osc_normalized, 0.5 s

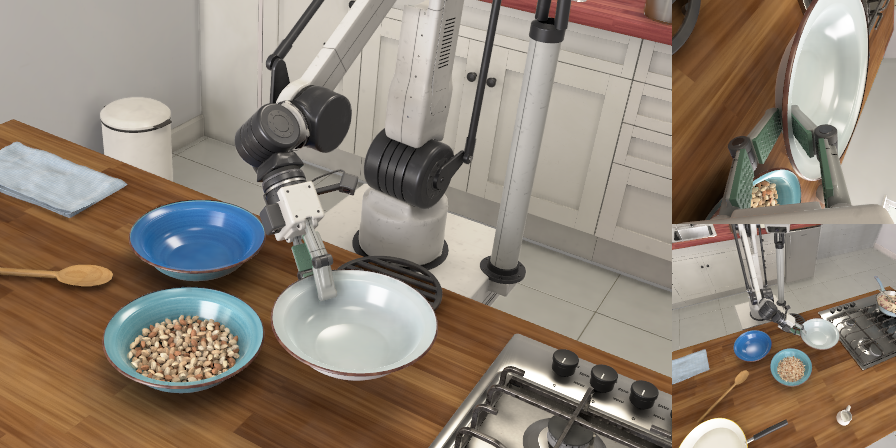R 526 125 101, 37 68 -64, 31 56 77, 5. Base. Camera 1388 636 834, -74 -43 -52, -53 85 6

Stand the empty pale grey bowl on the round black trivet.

[-0.631, -0.283, -0.010, -0.004, -0.008, 0.463, 1.00, 0.000, 0.000, 0.000]
